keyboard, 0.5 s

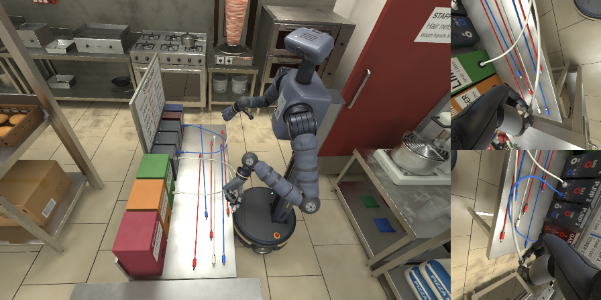R 64 841 1197, -13 59 80, -72 50 -49, 2, tips 16 35 124, 18 59 126, 7 45 62, -10 43 56, -22 42 51. L 95 841 502, 3 51 -86, 67 -65 -37, 3, tips 17 -35 123, 16 -60 125, 7 -46 63, -10 -43 56, -22 -42 51. Base. Camera 1002, 4 70 72, 100 -6 0

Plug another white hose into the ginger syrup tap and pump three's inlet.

R> a40 r13 s67 k1 q20 j1 x2 thumb 1 -4 2 index -2 6 3 little -1 0 0 L> a42 r14 s4 k1 e20 l1 x3 thumb 0 -2 -2 index 0 2 -1
